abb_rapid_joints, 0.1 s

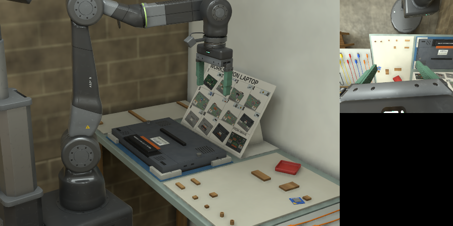R joints 25 11 73 0 96 -23, 394 -226 371, 0 0 -100, 3 100 0, 110. Torso joints 480. Base. Camera -621 -1328 827, 58 74 -34, 79 -61 1
MoveAbsJ [24.7,11.1,73.2,0.1,95.8,-23.2], vmax, fine, tool0;
g_MoveTo 110.0;
Set_torso [479.9];
Set_base [0.0,0.0,0.0];

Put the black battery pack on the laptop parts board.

MoveAbsJ [20.6,9.2,78.2,0.2,92.6,-12.1], vmax, fine, tool0;
g_MoveTo 70.0;
Set_base [0.1,0.0,0.0];
